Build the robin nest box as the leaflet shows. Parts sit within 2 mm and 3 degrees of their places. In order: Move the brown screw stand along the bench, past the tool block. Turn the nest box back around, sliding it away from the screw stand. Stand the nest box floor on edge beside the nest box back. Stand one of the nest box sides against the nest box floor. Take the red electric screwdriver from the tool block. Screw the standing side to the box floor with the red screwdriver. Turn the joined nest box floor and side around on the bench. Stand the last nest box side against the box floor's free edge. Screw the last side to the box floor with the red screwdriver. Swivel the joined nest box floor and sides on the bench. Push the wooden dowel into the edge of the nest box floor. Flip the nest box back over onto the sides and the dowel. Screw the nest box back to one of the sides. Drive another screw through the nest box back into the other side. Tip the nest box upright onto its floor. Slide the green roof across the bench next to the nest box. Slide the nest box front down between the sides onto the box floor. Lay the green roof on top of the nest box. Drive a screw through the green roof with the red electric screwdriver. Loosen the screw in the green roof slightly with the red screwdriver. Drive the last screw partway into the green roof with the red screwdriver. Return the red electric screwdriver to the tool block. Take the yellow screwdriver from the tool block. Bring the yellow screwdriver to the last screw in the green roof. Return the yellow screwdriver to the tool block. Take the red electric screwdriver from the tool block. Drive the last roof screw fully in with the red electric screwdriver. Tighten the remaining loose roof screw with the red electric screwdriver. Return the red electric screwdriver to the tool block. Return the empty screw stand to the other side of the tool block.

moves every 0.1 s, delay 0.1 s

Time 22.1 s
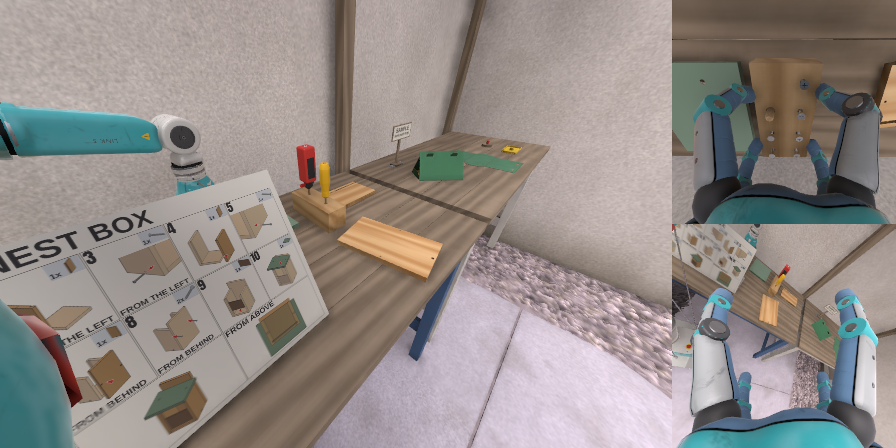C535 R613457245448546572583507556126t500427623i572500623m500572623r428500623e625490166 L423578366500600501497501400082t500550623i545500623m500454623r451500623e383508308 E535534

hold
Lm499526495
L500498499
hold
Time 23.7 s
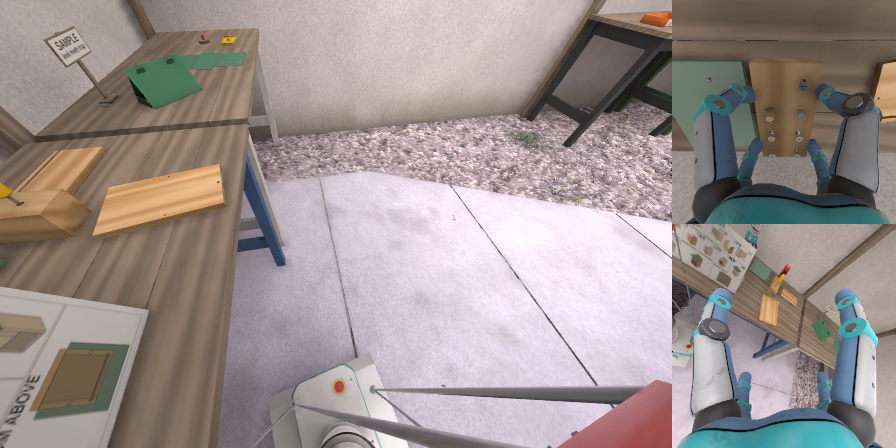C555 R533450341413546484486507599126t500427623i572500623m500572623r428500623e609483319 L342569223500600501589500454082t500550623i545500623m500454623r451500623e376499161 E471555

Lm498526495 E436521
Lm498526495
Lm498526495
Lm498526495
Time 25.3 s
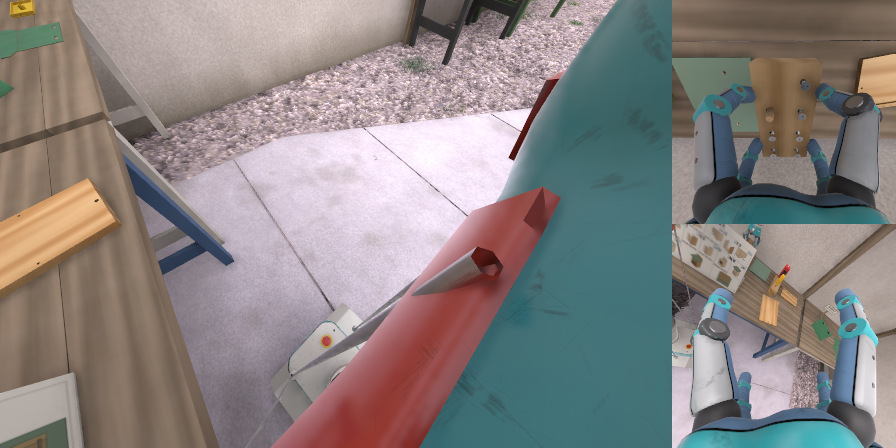C561 R500448348421546460458507591126t500427623i572500623m500572623r428500623e580481348 L351549180500600501598500481082t500550623i545500623m500454623r451500623e400487126 E454560

L500449500i475501495m497526495r528501495
L501450500i475501494m497526495r528501495
L501455499i474501494m497526495r528501495e497480498
L501462499i474501495m497526495r528501495
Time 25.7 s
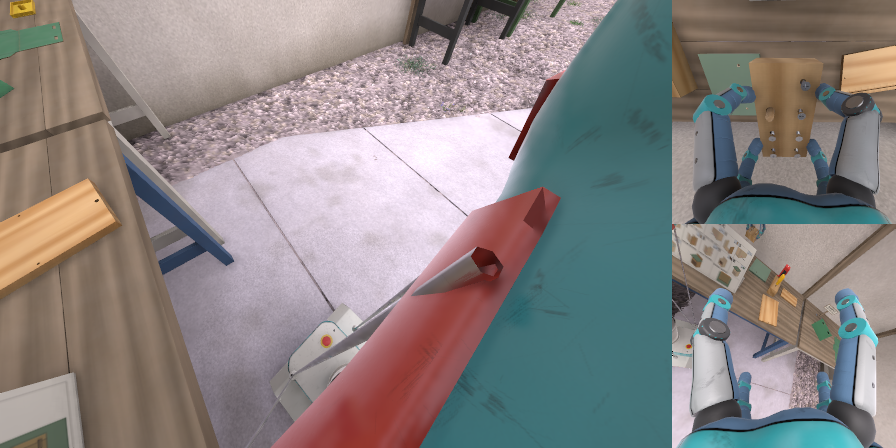C561 R500448348421546460458507591126t500427623i572500623m500572623r428500623e580481347 L351528180500600500598500481082t500550623i545500623m500454623r451500623e398477125 E454560

L501471500i475501495m497526495r528501495
L500479500i475501495m497526495r528501495
L500488499i475501495m497526495r528501495
Li475501495m497526495r528501495
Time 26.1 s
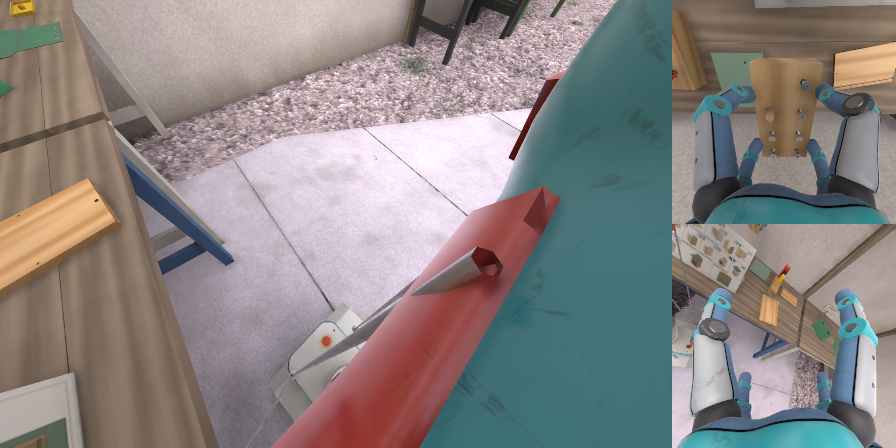C561 R500448348421546460458507591126t500427623i572500623m500572623r428500623e580481347 L351517180500600501598500481082t500550623i545500623m500454623r451500623e397472125 E454560

Li475501495m497526495r528501495
Li475501495m497526495r528501495
Li475501495m496526495r528501495
Li475501495m496526495r528501495 B502500496
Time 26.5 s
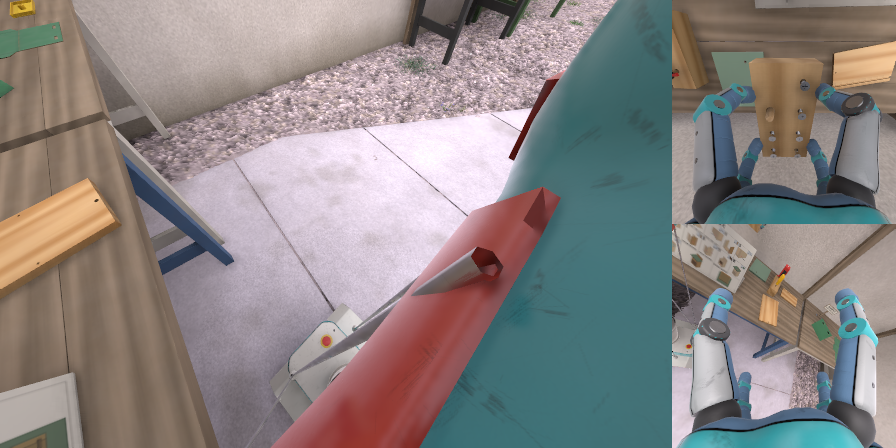C561 R500448348421546460458507591126t500427623i572500623m500572623r428500623e580481348 L351517180500600500598500481082t500550623i545500623m500454623r451500623e397472125 E454560

Li475501495m496526495r528501495 B508500487
Li475501495m496526495r528501495 B517500471
R500500502 L499499503i475501495m496526495r528501495 B525499457
Li475501495m496526495r528501495 B532499445
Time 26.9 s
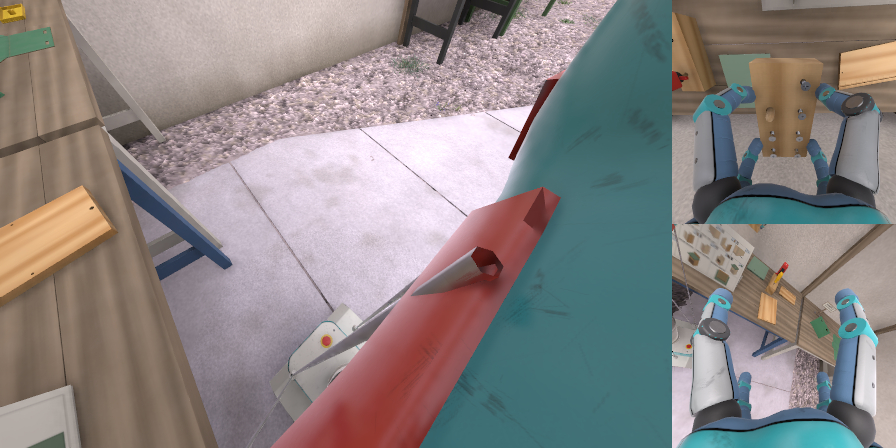C560 R501448348421546460458507591126t500427623i572500623m500572623r428500623e581481348 L351517180500600501598500481082t500550623i545500623m500454623r451500623e394472129 E454560

L499498503i475501495m496526495r528501495 B537498436
Li475501495m496526495r528501495 B542496431
R501499501 Li475501495m496526495r528501495 B545495430
Li475501495m496526495r528501495 B545494433
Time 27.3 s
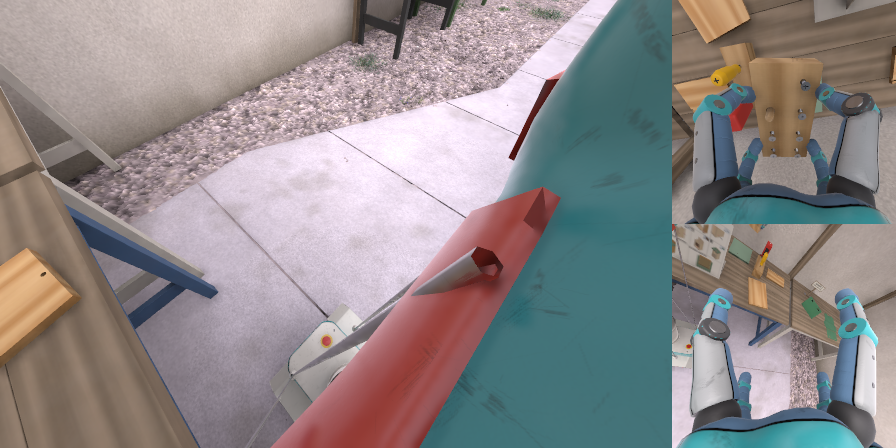C560 R501448348421546460458507591126t500427623i572500623m500572623r428500623e580481348 L350517180500600501598500481082t500550623i545500623m500454623r451500623e397472126 E454560

Li475501495m496526495r528501495 B544493435
Li475501495m496526495r528501495 B542492445
R500499499 Li475501495m496526495r528501495 B538490460
Li475501495m496526495r528501495 B532489469
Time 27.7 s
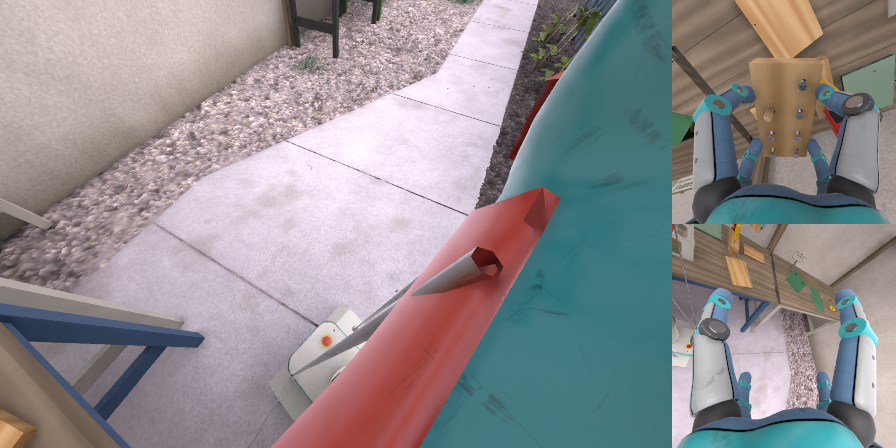C561 R501448348421546460458507591126t500427623i572500623m500572623r428500623e581481347 L351517180500600500598500481082t500550623i545500623m500454623r451500623e394472129 E454560

L502498499i475501495m496526495r528501495 B525488480
R502498498 Li475501495m496526495r528501495 B518486494
R502498497 L503498496i475501495m496526495r528501495 B510485509
Li475501495m496526495r528501495 B509485519
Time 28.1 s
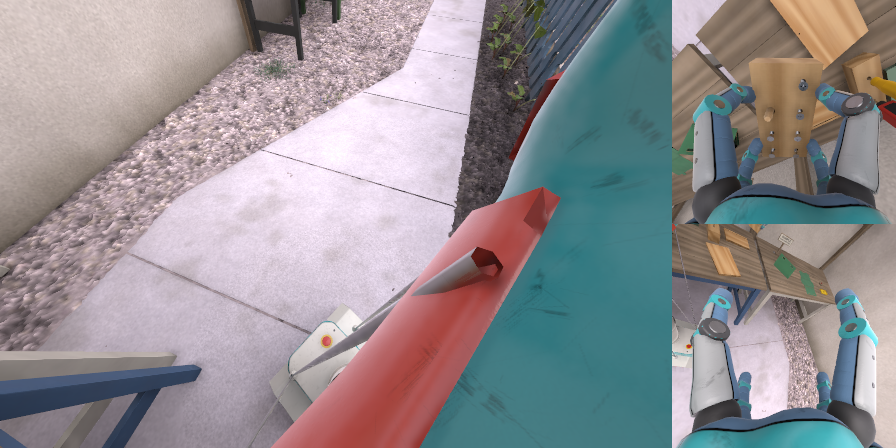C561 R501449348421546460458507591126t500427623i572500623m500572623r428500623e579481348 L351517180500600500598500481082t500550623i545500623m500454623r451500623e399472123 E454560

Li475501495m496526495r528501495 B518486520
Li475501495m496526495r528501495 B531487531
R494501507 L496500504i475501495m496526495r528501495 B543489554
R492501505 Li475501495m496526495r528501495 B553490572
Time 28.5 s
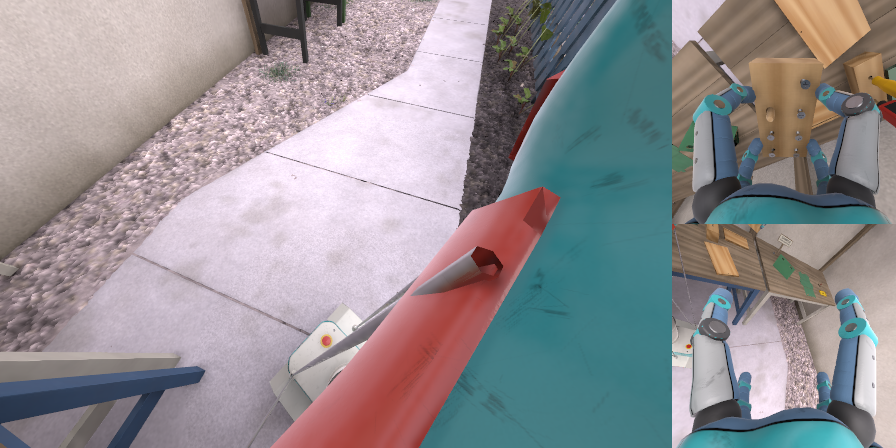C560 R501448348421546460458507591126t500427623i572500623m500572623r428500623e575481351 L351517180500600501598501481082t500550623i545500623m500454623r451500623e396472125 E454560

L498500498i475501495m496526495r528501495 B560492583
R501498498 Li475501495m496526495r528501495 B565495587
R500499500 Li475501495m496526495r528501495 B567498588
Li475501495m496526495r528501495 B565500587
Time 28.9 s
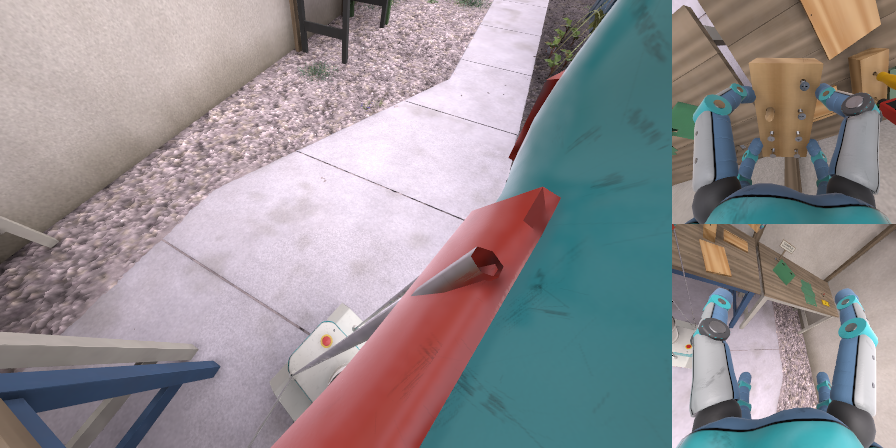C561 R500448348421546460458507591126t500427623i572500623m500572623r428500623e573481352 L351517179500600501598501481082t500550623i545500623m500454623r451500623e397472124 E454560

L499500499i475501495m495526495r528501495 B559501581
Li475501495m495526495r528501495 B550503565
L503496499i475502495m495526495r528502495 B539505543
R504498498 Li475502495m495526495r528502495 B526506522
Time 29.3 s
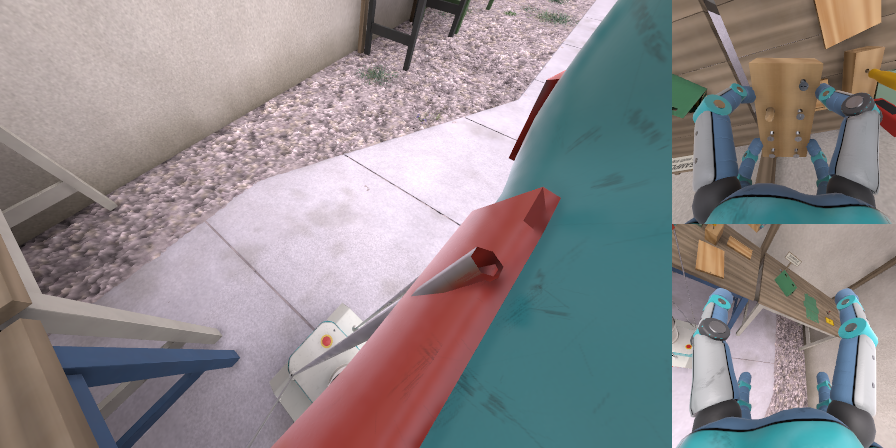C561 R500448348421546460458507591126t500427623i572500623m500572623r428500623e577481350 L351517179500600500598500481082t500550623i545500623m500454623r451500623e398472123 E454560

L500498499i475502495m495526495r528502495 B513507503
R506497497 L502497499i476502495m495526495r528502495
Li476502495m495526495r528502495
Li476502495m495526495r528502495
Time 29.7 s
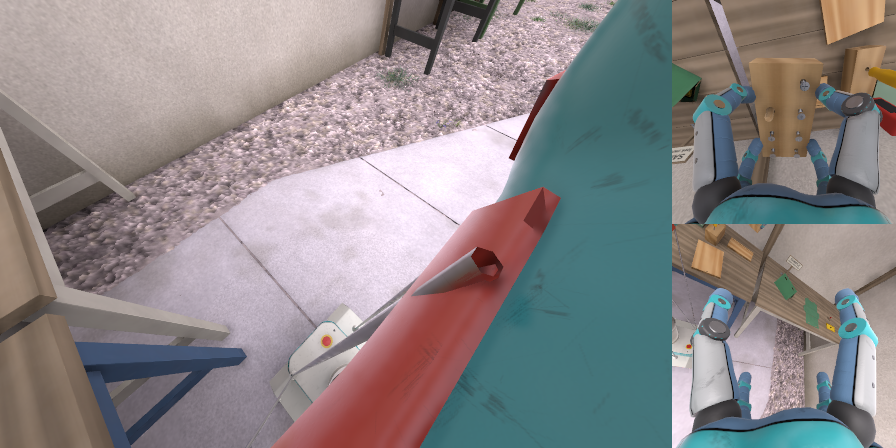C561 R501448348421546460458507591126t500427623i572500623m500572623r428500623e580481347 L351517180500600501598500481082t500550623i545500623m500454623r451500623e397472125 E454560

Li476502495m495526495r528502495
R498500501 L499499501i476502495m495525495r528502495
Li476502495m495525495r528502495
Li476502495m495525495r528502495
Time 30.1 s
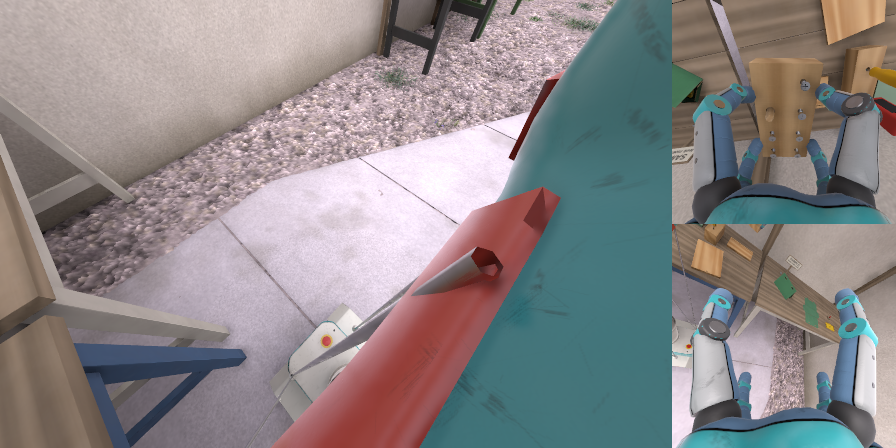C561 R500448348421546460458507591126t500427623i572500623m500572623r428500623e580481347 L351517180500600500598500481082t500550623i545500623m500454623r451500623e398472125 E454560

R502498498 Li476502495m495525495r528502495
Li476502495m495525495r528502495
Li476502495m495525495r528502495 B500500500 E502499
Li476502495m495525495r528502495 E514496
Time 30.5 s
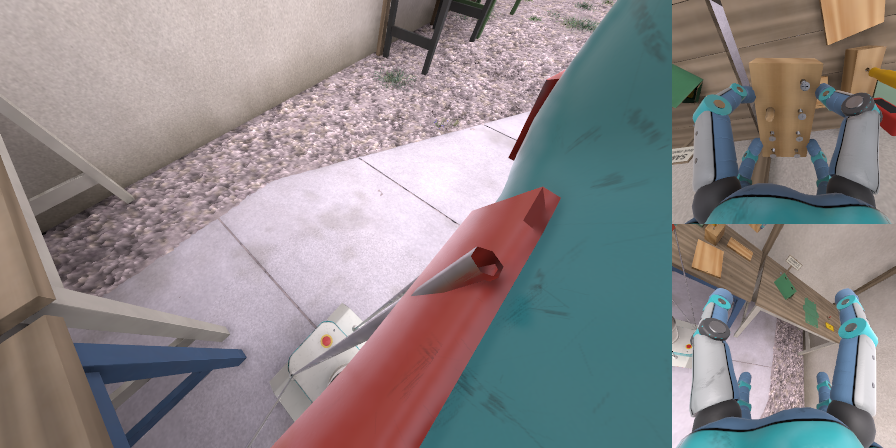C561 R500448348421546460458507591126t500427623i572500623m500572623r428500623e580481348 L351517180500600501598500481082t500550623i545500623m500454623r451500623e397472125 E454560

Li476502495m495525495r528502495 E539491
Li476502495m495525495r528502495 E570484
Li476502495m495525495r528502495 E602478
Li476502495m495525495r528502495 E629472
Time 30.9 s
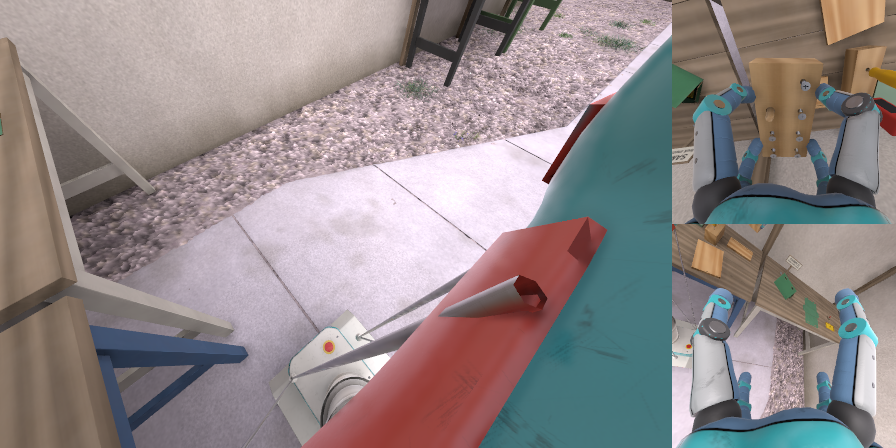C559 R516449346416546471470507595126t500427623i572500623m500572623r428500623e594482336 L345518199500600501595500468082t500550623i545500623m500454623r451500623e384473139 E462558

Li476502495m495525495r528502495 E647468
Li476502495m495525495r528502495 E657465
Li476502495m495525495r528502495 E656466
Li476502495m495525495r528502495 E646468
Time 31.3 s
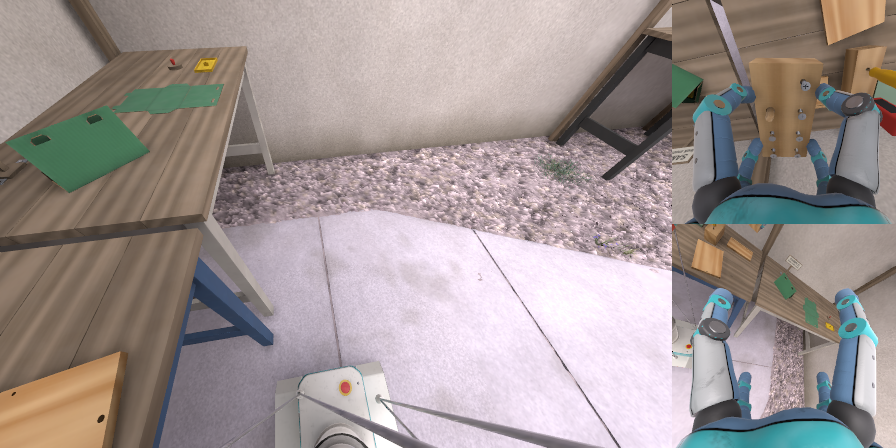C551 R576451316414546522528507596126t500427623i572500623m500572623r428500623e635484264 L353520289500600500561500421082t500550623i545500623m500454623r451500623e351475217 E495551

Li476502495m495525495r528502495 E626472
Li476502495m495525495r527502495 E598478
Li476502495m495525495r527502495 E564486
Li476502495m495525495r528502495
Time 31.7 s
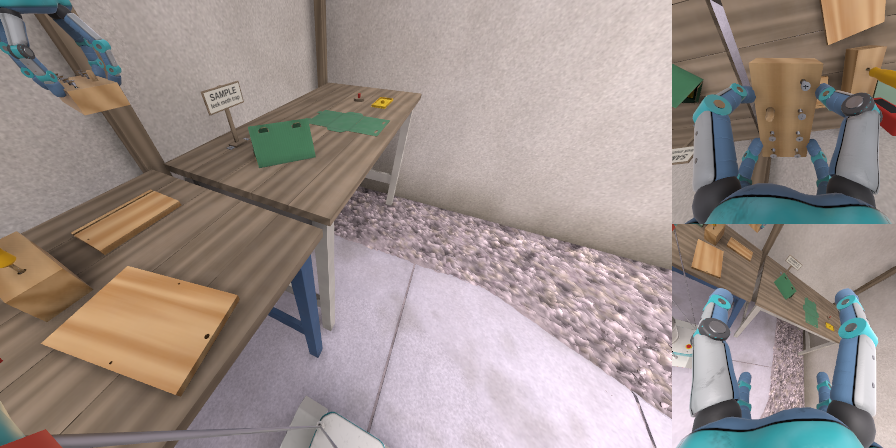C544 R611454255442546568578507562126t500427623i572500623m500572623r428500623e630487177 L413523361500600500505500400082t500550623i545500623m500454623r451500623e370478303 E531543

Li476502495m495525495r528502495
Li476502495m495525495r527502495
Li476502495m495525495r527502495
Li477502495m495525495r527502495
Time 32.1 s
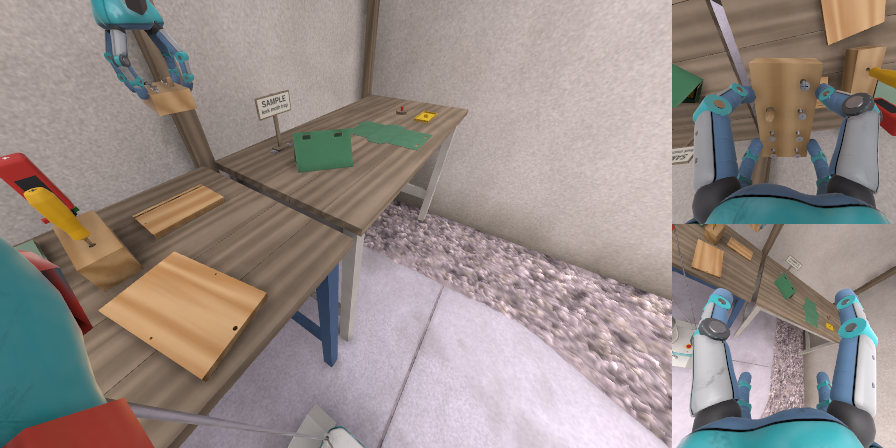C543 R613454246448546572583507556126t500427623i572500623m500572623r428500623e625487167 L423523367500600500497500400082t500550623i545500623m500454623r451500623e376478312 E535542

Li477502495m495525495r528502495
Li477502495m495525495r527502495
L503501499i477502495m495525495r527502495
L507505497500499500500i477502495m494525495r527502495
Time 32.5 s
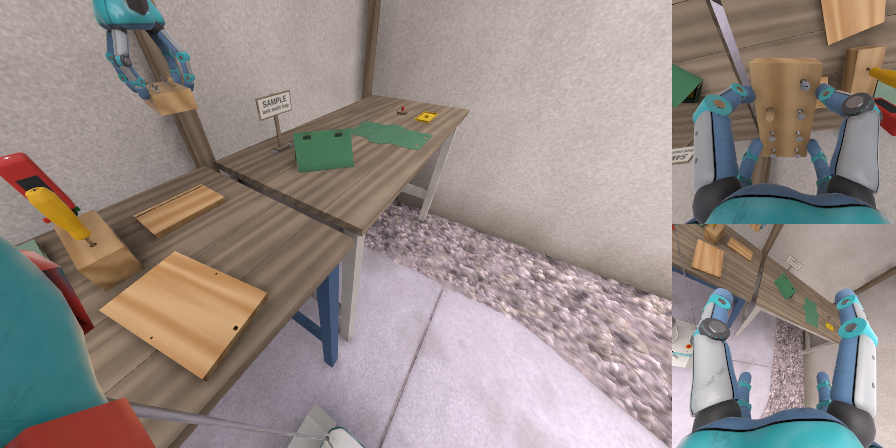C543 R613454246448546572583507556126t500427623i572500623m500572623r428500623e625487167 L423523367500600500497500400082t500550623i545500623m500454623r451500623e377478312 E535542

L515512496i477502495m494525495r527502495
L522520494500498500500i477502495m494525495r527502495
L530527492500497500500i477502495m494525495r527502495
L536532491500497500500i477502495m494525495r527502495
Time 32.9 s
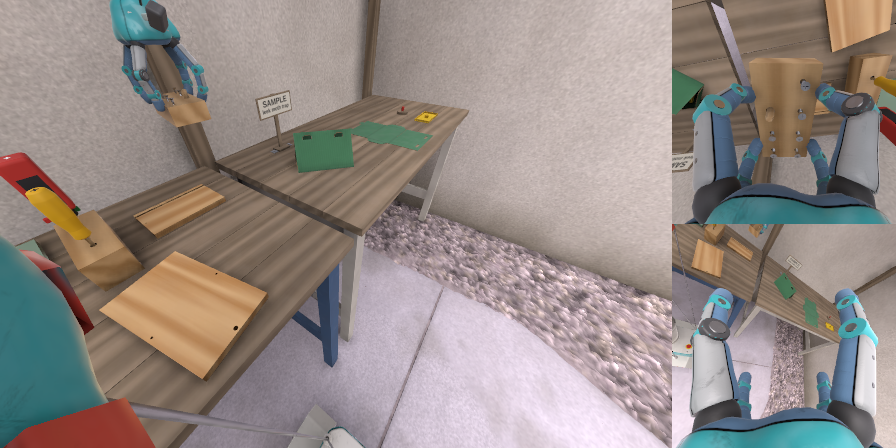C543 R613454246448546572583507556126t500427623i572500623m500572623r428500623e625487167 L429529365500600500499500400082t500550623i545500623m500454623r451500623e379482314 E535542

L539535490500497500500i477502495m494525495r527502495
L540536490500496500500i477502495m494525495r527502495e523534509
L539535489500496500500i477502495m494525495r527502495e526535507
L539535489500496500500i477502495m494525495r527502495
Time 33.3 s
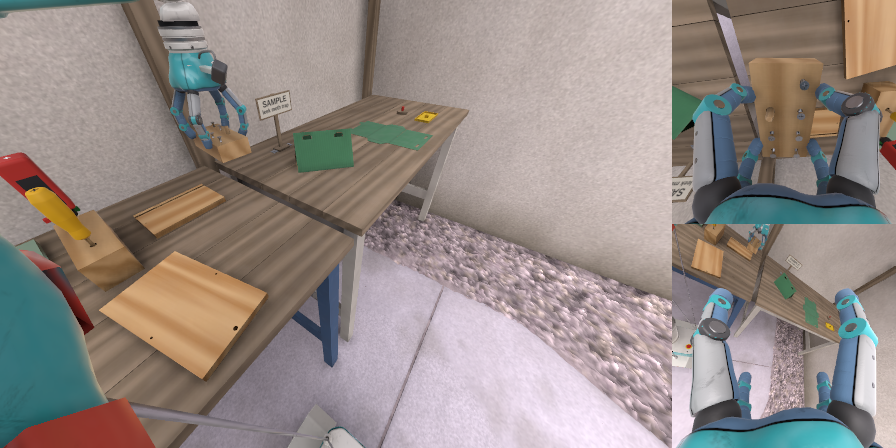C543 R613454246448546572583507556126t500427623i572500623m500572623r428500623e625487167 L448546361500600500505500400082t500550623i545500623m500454623r451500623e390498319 E535542

L539535490501497499500i477502495m494525495r527502495
L540536490500497499500i477502495m494525495r527502495
L540535490500496500500i477502495m494525495r527502495
L539535490500496500500i477502495m494525495r527502495
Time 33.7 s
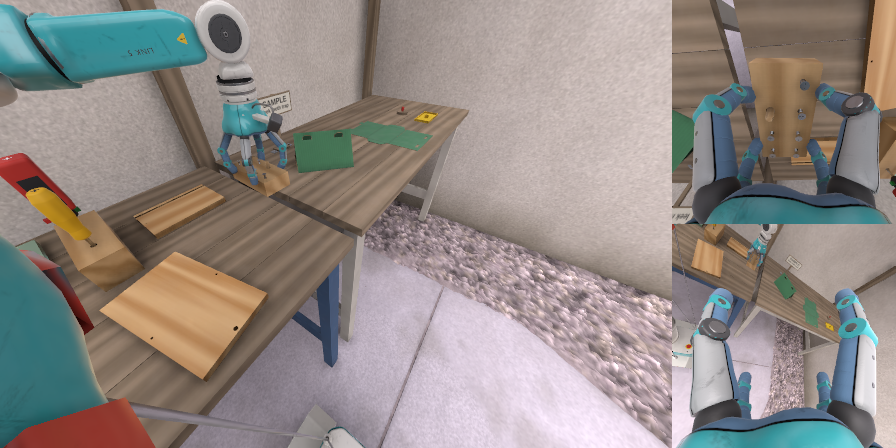C543 R613455246448546572583507556126t500427623i572500623m500572623r428500623e625487167 L463560357500600500509500400082t500550623i545500623m500454623r451500623e400508320 E535542

L537535490500497500500i477502495m494525495r527502495
L534534491500497500500i477502495m494525495r527502495e532524496
L527532492501497500500i477502496m494525495r527502495
L519530494i477502496m494525495r527502495
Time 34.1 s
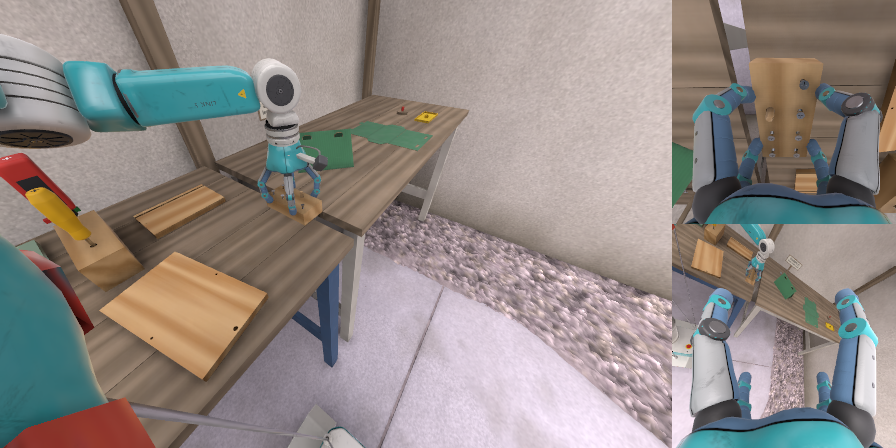C543 R613454246448546572583507556126t500427623i572500623m500572623r428500623e625487167 L480578352500600500515500401082t500550623i545500623m500454623r451500623e417520319 E535542

L511526497i477502496m494525495r527502495
L505522498i477502495m494525495r527502495
L501516499i477502495m494525495r527502495
L499509499i477502496m494525495r527502495
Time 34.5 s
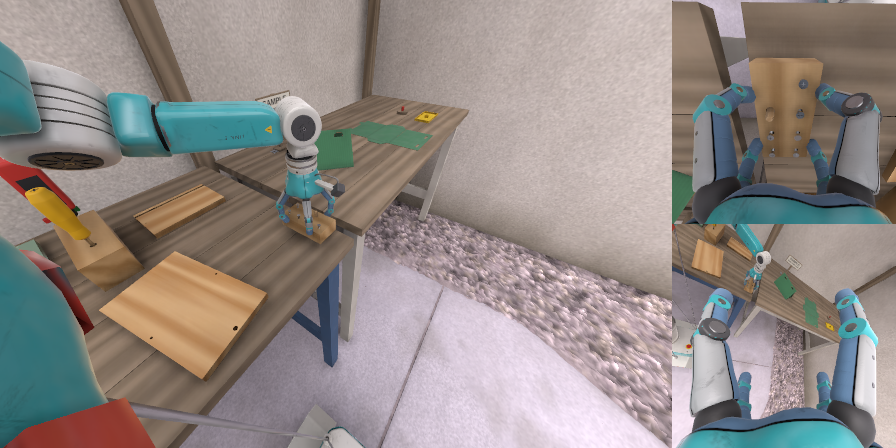C543 R613454246448546572583507556126t500427623i572500623m500572623r428500623e625487167 L485589351499600500516501401082t500550623i545500623m500454623r451500623e421523318 E535542

L499504500i477502496m494525495r527502495
Li477502496m494525495r527502495
Li477502495m494525495r527502495
Li477502495m494525495r527502495
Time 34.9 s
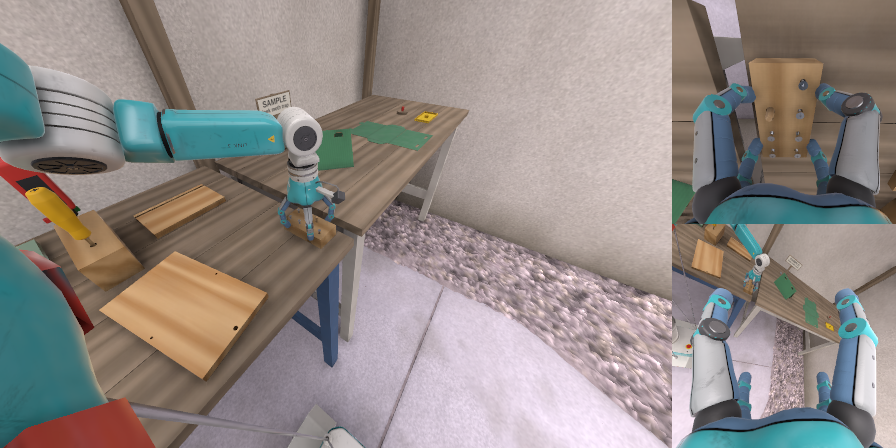C543 R613454246448546572583507556126t500427623i572500623m500572623r428500623e625487168 L485591351499600501516501401082t500550623i545500623m500454623r451500623e422524318 E535542

Li477502495m494525495r527502495
L499501499i477502495m494525495r527502495
L499503499i477502496m494525495r527502495
L500498500i477502496m494525495r527502495
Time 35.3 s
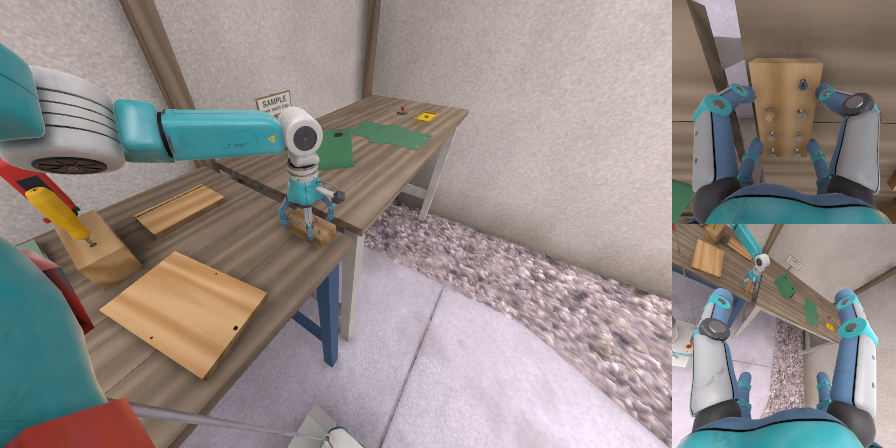C543 R613454246448546572583507556126t500427623i572500623m500572623r428500623e625487167 L485592351499600501516501401082t500550623i545500623m500454623r451500623e422524318 E535542

Li478502495m494525495r527502495
L500499500i477502495m494525495r527502495
Li477502495m494525495r527502495
Li478502496m494525495r527502495
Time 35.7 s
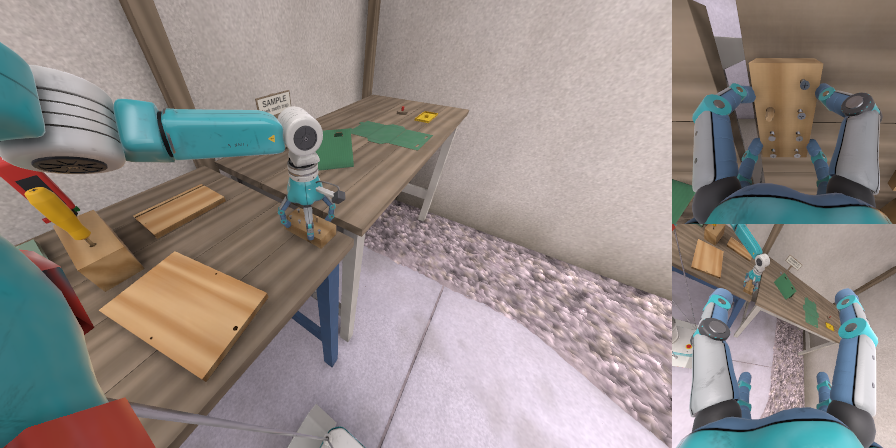C543 R613454246448546572583507556126t500427623i572500623m500572623r428500623e625487167 L485591351499600501516501401082t500550623i545500623m500454623r451500623e422524318 E535542

Li478502496m494525495r527502495
L499499499t499485499i480502496m497523496r525502496
Lt500493500i491501499m497510499r511501499
Lt500501500i501500500m500499500r499500500
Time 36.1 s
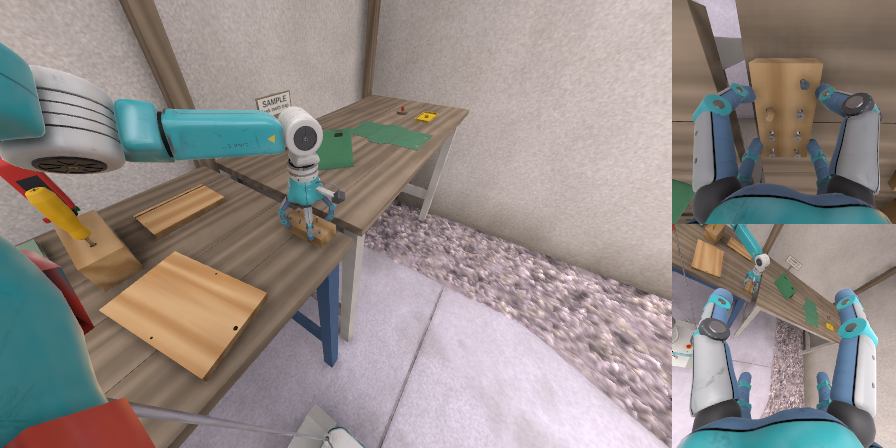C543 R613454246448546572583507556126t500427623i572500623m500572623r428500623e625487167 L485591351499600501515501401082t500550623i546500623m500454623r451500623e422524318 E535542

Lt500502500i502500500m500498500r498500500
Lt500503500i503500500m500497500r498500500
Lt500503500i503500500m500497500r497500500
Lt500509500i511500500m500489500r491500500
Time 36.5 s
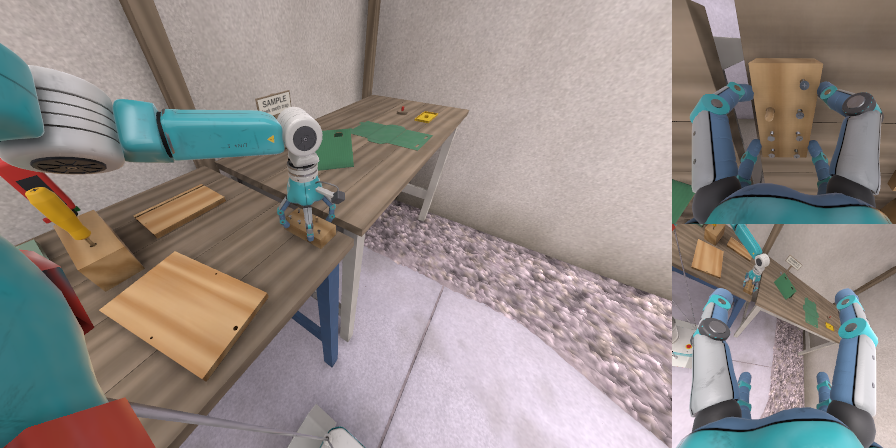C543 R613454246448546572583507556126t500427623i572500623m500572623r428500623e625487167 L485592351500600501515501401089t500553623i549500623m500450623r448500623e422524317 E535542

Lt500510500i514500500m500486500r488500500
Lt500506500i510500500m500491500r493500500
Lt500501500i504500500r498500500
hold
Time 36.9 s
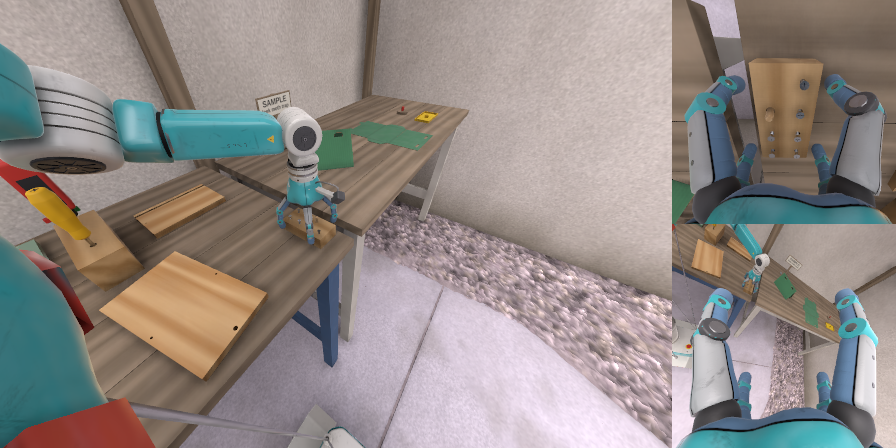C543 R613454246448546572583507556126t500427623i572500623m500572623r428500623e625487167 L485592351500600501515501401110t500562623i561500623m500439623r438500623e422524317 E535542

Lm500501500
hold
hold
hold
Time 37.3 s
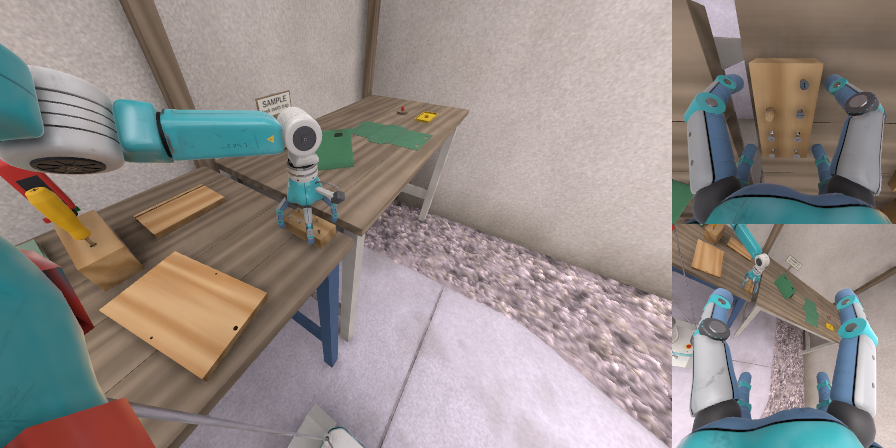C543 R613454246448546572583507556126t500427623i572500623m500572623r428500623e625487167 L485592351500600501516501401108t500561623i561500623m500439623r439500623e422524317 E535542

L500494500
L500489500
L500482500
L499477499
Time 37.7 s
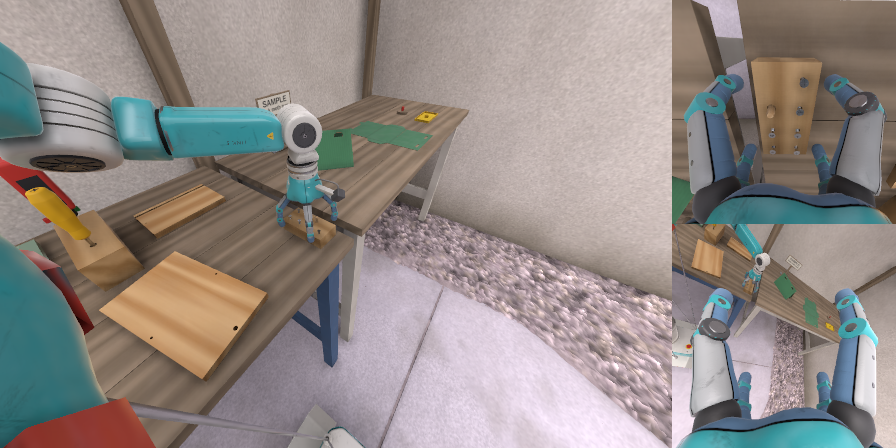C543 R613454246448546572583507556126t500427623i572500623m500572623r428500623e625487167 L485589351500600501516501401108t500561623i561500623m500439623r439500623e421522318 E535542

L499475499
L500476499
L500480499
L499486499
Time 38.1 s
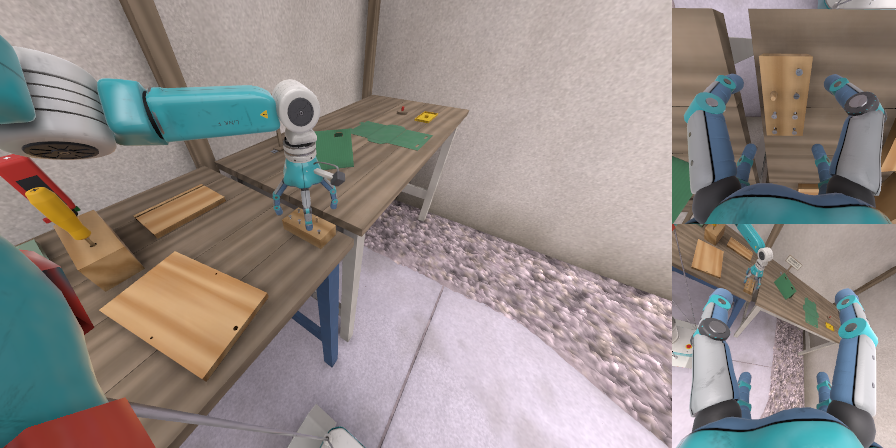C543 R613454246448546572583507556126t500427623i572500623m500572623r428500623e625487167 L485579351500600501515501401108t500561623i561500623m500439623r439500623e419519321 E535542

L499492500
hold
hold
hold
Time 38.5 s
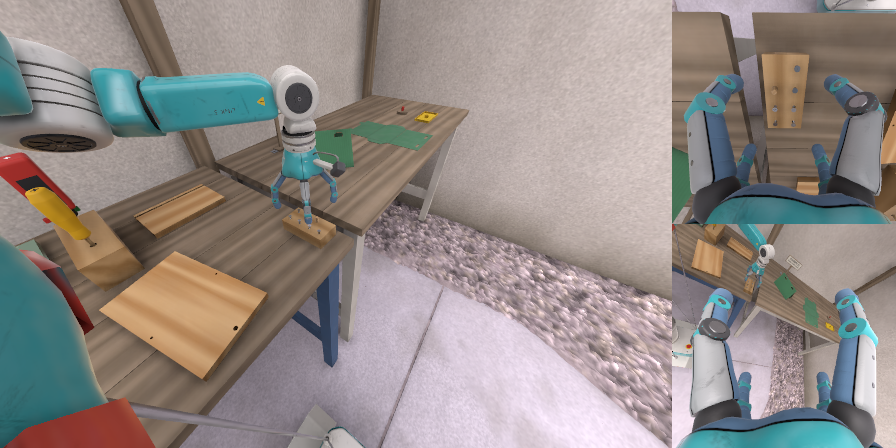C543 R613454246448546572583507556126t500427623i572500623m500572623r428500623e625487167 L484576351500600501516501401108t500561623i561500623m500439623r439500623e419518321 E535542

L500495499
L500489499e500500500
L500480500
L500474499
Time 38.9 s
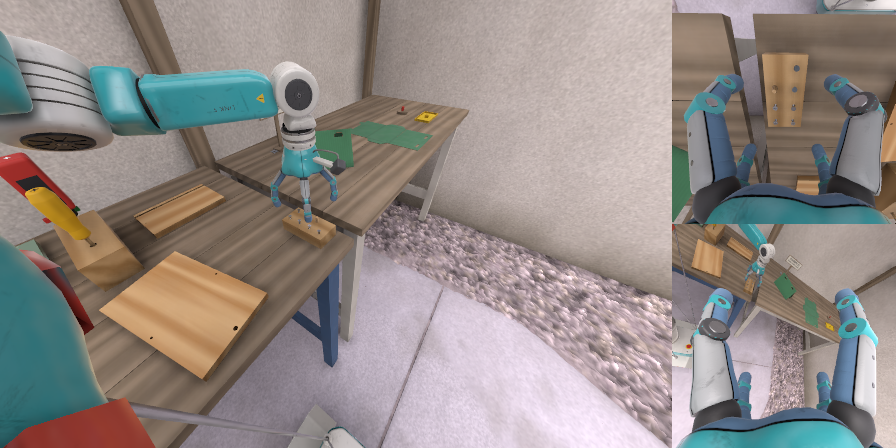C543 R613454246448546572583507556126t500427623i572500623m500572623r428500623e625487167 L485574351500600501515501401108t500561623i561500623m500439623r439500623e418518322 E535542

L500466499
L499463500500499500500
L499465500
L499470499
